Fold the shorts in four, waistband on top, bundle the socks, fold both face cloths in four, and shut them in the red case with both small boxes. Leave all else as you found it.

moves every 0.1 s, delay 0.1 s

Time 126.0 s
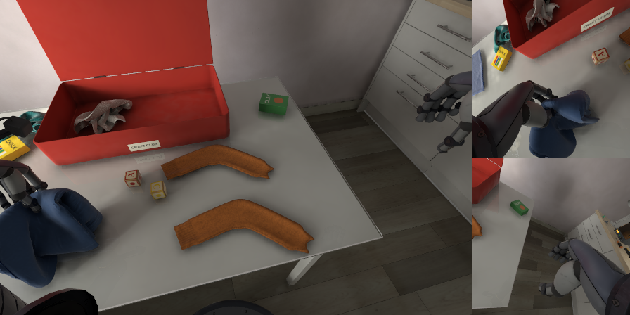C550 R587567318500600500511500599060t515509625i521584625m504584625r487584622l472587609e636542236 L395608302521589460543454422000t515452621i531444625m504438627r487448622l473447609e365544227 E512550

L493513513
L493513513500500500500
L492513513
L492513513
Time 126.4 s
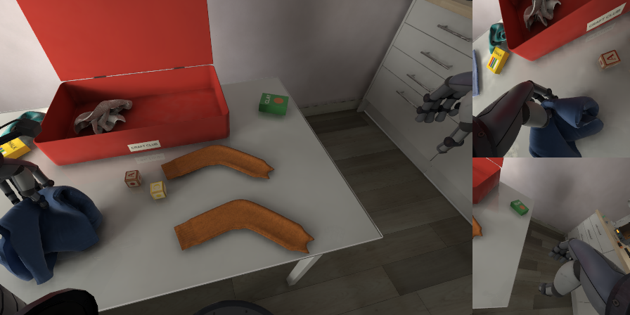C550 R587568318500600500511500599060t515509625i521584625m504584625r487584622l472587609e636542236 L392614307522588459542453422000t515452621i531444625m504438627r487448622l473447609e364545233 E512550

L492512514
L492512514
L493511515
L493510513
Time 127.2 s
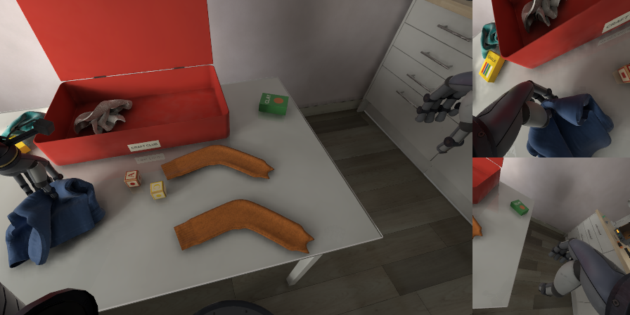C550 R587568318500600500511500599060t515509625i521584625m504584625r487584622l472587609e636542236 L386623318522588459542453422000t515452621i531444625m504438627r487448622l473447609e363547244 E512550

L498502504
L499501502
hold
hold
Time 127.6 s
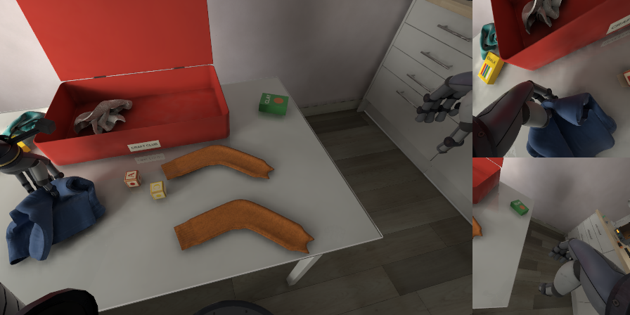C550 R587568318500600500511500599060t515509625i521584625m504584625r487584622l472587609e636542236 L385624320522588459542453422000t515452621i531444625m504438627r487448622l473447609e363548246 E512550

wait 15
Lt505474484i489516493m500515493r500499500l499498500
Lt502494496i490505497m500504496r500490501l499492501
Lt501519503i492489500m500492498r500483500l499482501
Lt503529504i496485500m501489498r501480500l501480500
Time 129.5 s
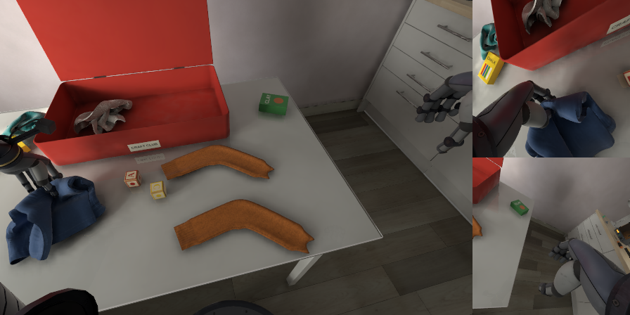C550 R587568318500600500511500599060t515509625i521584625m504584625r487584622l472587609e636542236 L385624320522589459543453422000t512452621i525441626m503436627r487445622l472444609e363548246 E512550

Lt505530503i497484500m501489499r501487499l501486499
Lt502517501i499490500l501493499
Lt500504500i500498500m500499500
hold
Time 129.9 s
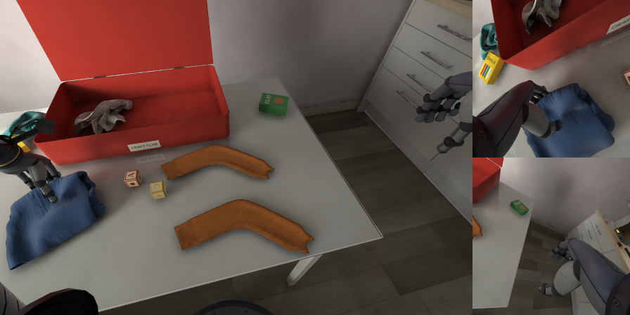C550 R587568318500600500511500599060t515509625i521584625m504584625r487584622l472587609e636542236 L385624320522589459543453422040t515481624i521425625m504425625r488426622l472425609e363548246 E512550

hold
Lt500499500
Lt500499500
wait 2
L498497503501500501500t500502500i500499500m500498500r500498500l500498500
L497495505502500501500
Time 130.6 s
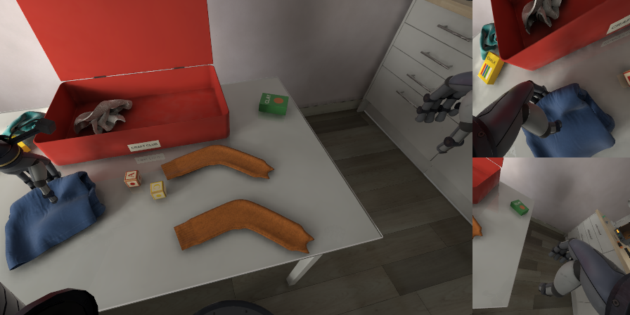C550 R587568318500600500511500599060t515509625i521584625m504584625r487584622l472587609e636542236 L385624320522589459543453422040t515481624i521425625m504426625r488425622l472423609e363548246 E512550

L496492508503500502500
L495489509504500502500t500504500i500496500m500497500r500496500l500496500
L495486510505500503500m500497500
L495483509506501503500
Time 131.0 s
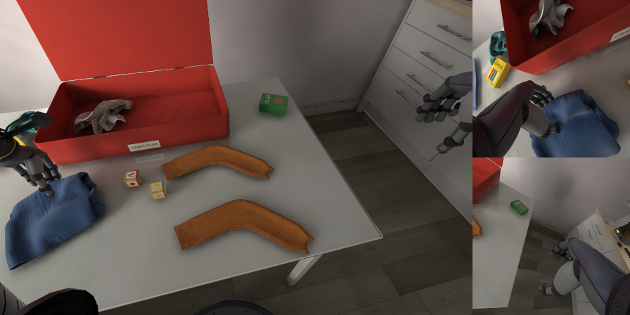C550 R587568318500600500511500599060t515509625i521584625m504584625r487584622l472587609e636542236 L383620324520591464544459420047t515484624i521422625m504422625r488422622l472419609e363548246 E512550

L496479507507504504500t500501500
L497476505508506504500
L499475504508506504500e500501488
L499475504509507503500e500503485
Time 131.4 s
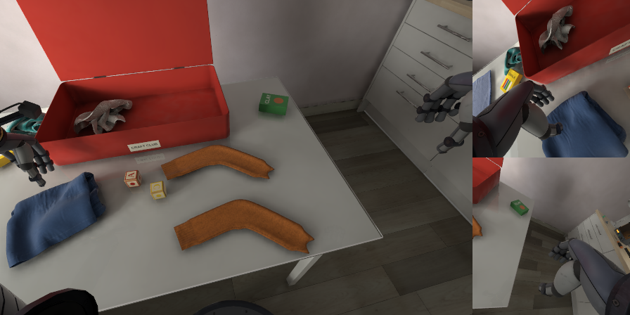C550 R587568318500600500511500599060t515509625i521584625m504584625r487584622l472587609e636542236 L381613327514595471542468415050t515486624i521421625m504421625r488420622l472418609e363547243 E512550

L499475503508507503500
L498476502508507503500
L497477503506509502500
L495478503505510501500
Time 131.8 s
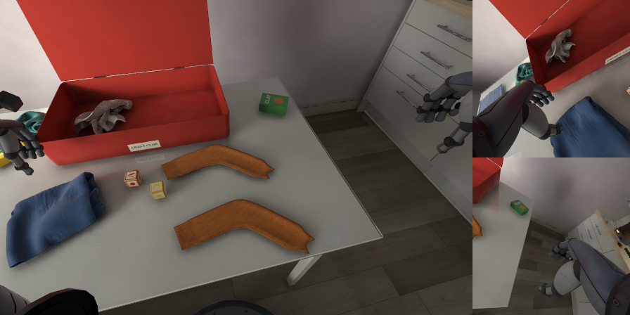C550 R587567318500600500511500599060t515509625i521584625m504584625r487584622l472587609e636542236 L380601329506598484532483407050t515486624i521421625m504421625r488420622l472418609e363547237 E512550

L494478504504510500500
L493478503504510500500
L492479503504511501500
L492479502504511501500
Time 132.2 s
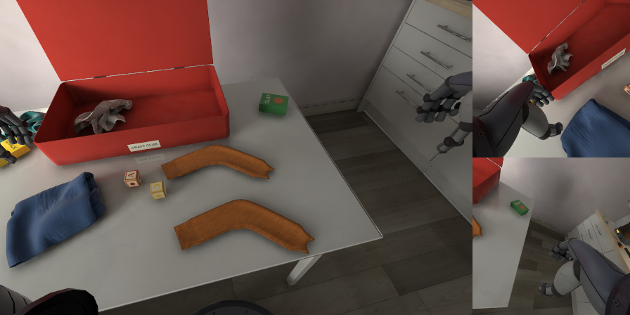C550 R587567318500600500511500599060t515509625i521584625m504584625r487584622l472587609e636542236 L377592331503599489518489402050t515486624i521421625m504421625r488420622l472418609e364548234 E512550

L491480502504510500500
L490481502504510500500
L490483502504509500500
L490485502504508500500
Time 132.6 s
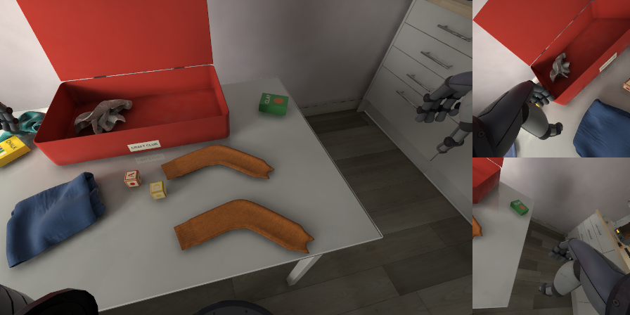C550 R587567318500600500511500599060t515509625i521584625m504584625r487584622l472587609e636542236 L373583332501600495502495400050t515486624i521421625m504421625r488420622l472418609e364548232 E512550

L492488501503507501500
L494490501502506501500e499506501
L495493501502504500500
L496495501501503500500
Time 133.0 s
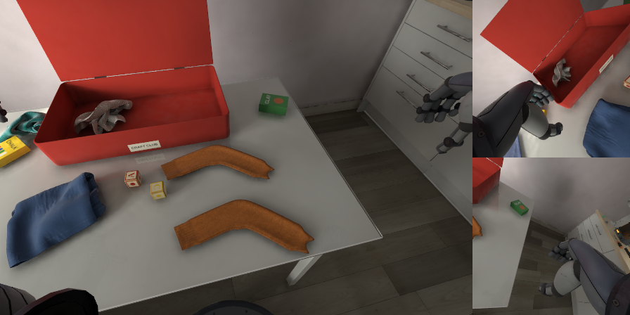C550 R587568318500600500511500599060t515509625i521584625m504584625r487584622l472587609e636542236 L370579333500600499494499400050t515486624i521421625m504421625r488420622l472418609e364550232 E512550

hold
hold
hold
E509501
E532503
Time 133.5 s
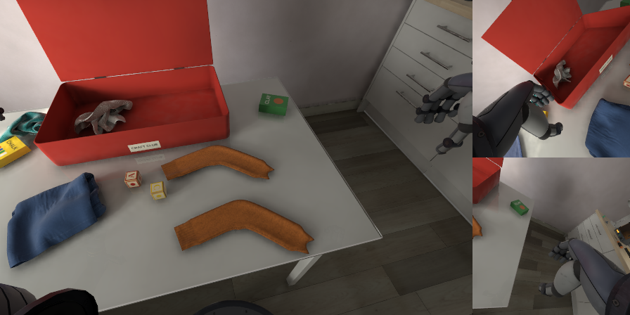C550 R587568318500600500511500599060t515509625i521584625m504584625r487584622l472587609e636542236 L369578333500600500491500400050t515486624i521421625m504421625r488420622l472418609e364551233 E512550

E561505
E581507
E581507
E559505
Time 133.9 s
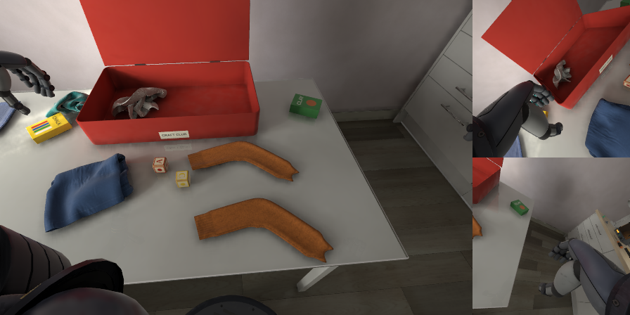C551 R603568300500600500530500595060t515509625i521584625m504584625r487584622l472587609e635541209 L392578357499600500472500404050t515486624i521421625m504421625r488420622l472418609e367550259 E523551

hold
hold
hold
hold
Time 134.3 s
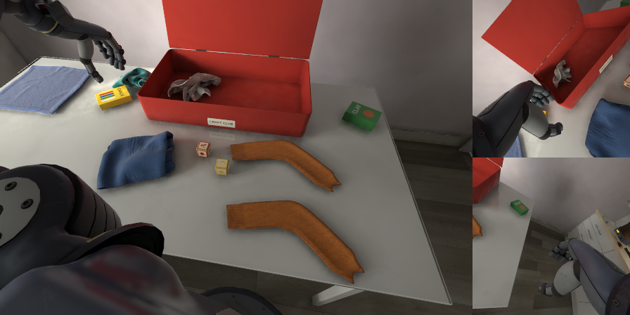C552 R616567278500600500548500587060t515509625i521584625m504584625r487584622l472587609e629541183 L421577376499600500453500412050t515486624i521421625m504421625r488420622l472418609e377550285 E535552

hold
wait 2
B500500505
B500500515
B500500528
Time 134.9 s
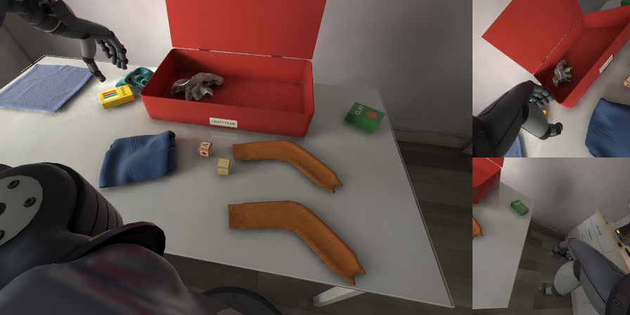C552 R616567278500600500549500587060t515509625i521584625m504584625r487584622l472587609e629541181 L421577376499600500453499412050t515486624i521421625m504421625r488420622l472418609e377550287 E535552

R499500501 L498500500 B500500540
B500500551
R499500501 L498500499 B500500560
B500500567
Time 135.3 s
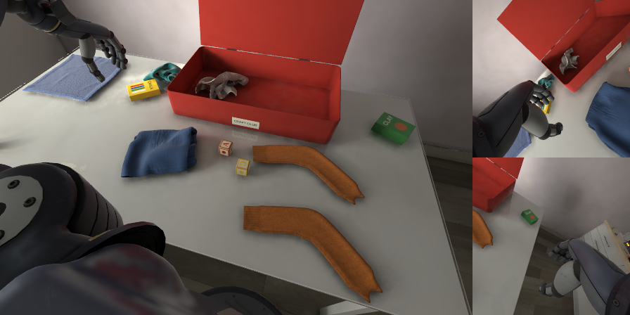C552 R616567278500600500549500587060t515509625i521584625m504584625r487584622l472587609e628541179 L421577376499600500453499412050t515486624i521421625m504421625r488420622l472418609e379550288 E535552

L499500499 B500500573
B500500577
B500500579
B500500579
